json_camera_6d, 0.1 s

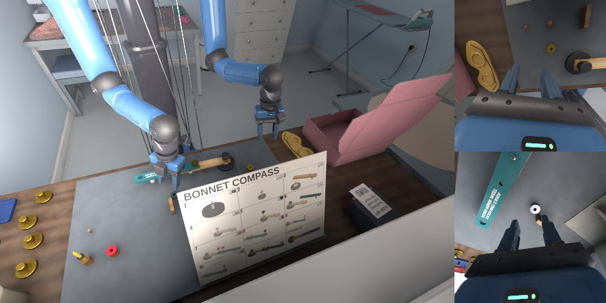R -197 103 690, -14 74 66, 92 34 -18, 45. L 151 -57 770, 6 77 64, -100 6 2, 45. Base. Camera 689, 4 -66 -75
{"right": {"position": [-0.197, 0.103, 0.690], "rotation": [0.355, -0.587, 0.727, 0.924, 0.337, -0.179], "gripper": 0.045}, "left": {"position": [0.151, -0.057, 0.770], "rotation": [0.026, 0.639, -0.769, -0.998, 0.059, 0.016], "gripper": 0.045}, "base": [0.000, 0.000, 0.000]}

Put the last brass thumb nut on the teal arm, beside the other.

{"right": {"position": [-0.210, 0.117, 0.677], "rotation": [0.042, -0.637, 0.770, 0.985, 0.155, 0.074], "gripper": 0.045}, "left": {"position": [0.126, -0.019, 0.781], "rotation": [-0.086, 0.702, -0.707, -0.996, -0.062, 0.060], "gripper": 0.045}, "base": [0.000, 0.000, 0.000]}
